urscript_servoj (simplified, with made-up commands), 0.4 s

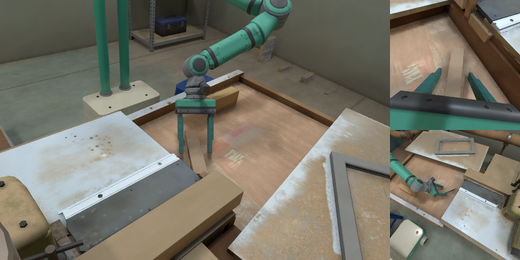R joints -26 81 118 119 -28 -60 -82, 572 -297 39, 50 -34 -80, -56 -83 0, 84. Camera 1058 -858 681, -53 59 -60, 68 72 12
servoj([-0.4558, 1.4062, 2.0668, 2.0774, -0.4835, -1.0432, -1.4362])
rq_move(88)

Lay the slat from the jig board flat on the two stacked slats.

servoj([-0.4911, 1.5039, 2.0062, 2.2009, -0.5719, -1.0916, -1.4488])
rq_move(30)
